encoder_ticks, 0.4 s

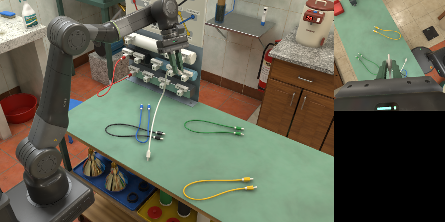R joints 8 33 52 -26 101 99, 561 -231 386, -17 -41 -90, -93 37 0, 15. Torso joints 424. Base. Camera -306 -812 979, 65 47 -60, 60 -80 2
2144,2421,2636,1752,3196,3176,15,424,0,0,2048

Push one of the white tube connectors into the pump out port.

2068,2387,2583,1737,3171,2936,0,424,0,0,2048
